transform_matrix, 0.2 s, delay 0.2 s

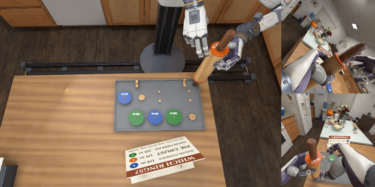R 533 3 350, 13 46 -88, 97 -23 3, 74, tips 15 3 124, 24 91 126, 6 91 125, -10 40 66, -21 39 59. L 547 63 287, 17 -99 0, -99 -17 -1, 52, tips 15 -14 124, 24 -82 126, 7 -82 126, -10 -43 56, -22 -42 51. Base. Camera 920 -243 880, -35 1 -94, 3 100 0
right matrix: 0.193 0.972 0.135 0.533 0.858 -0.234 0.457 0.003 0.476 0.027 -0.879 0.350; gripper: 0.074; thumb: 0.015 0.003 0.124; index: 0.024 0.091 0.126; middle: 0.006 0.091 0.125; ring: -0.010 0.040 0.066; little: -0.021 0.039 0.059
left matrix: -0.005 -0.986 0.167 0.547 -0.004 -0.167 -0.986 0.063 1.000 -0.005 -0.003 0.287; gripper: 0.052; thumb: 0.015 -0.014 0.124; index: 0.024 -0.082 0.126; middle: 0.007 -0.082 0.126; ring: -0.010 -0.043 0.056; little: -0.022 -0.042 0.051
base: 0.000 0.000 0.000

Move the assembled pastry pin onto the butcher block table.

right matrix: 0.178 0.960 0.215 0.528 0.674 -0.278 0.685 -0.006 0.717 0.023 -0.696 0.298; gripper: 0.075; thumb: 0.015 0.001 0.124; middle: 0.006 0.092 0.125; ring: -0.010 0.040 0.065; little: -0.022 0.039 0.059
left matrix: -0.002 -0.986 0.168 0.548 -0.005 -0.168 -0.986 0.063 1.000 -0.003 -0.005 0.284; gripper: 0.037; thumb: 0.016 -0.054 0.112; index: 0.022 -0.060 0.122; middle: 0.007 -0.060 0.120; ring: -0.011 -0.042 0.056
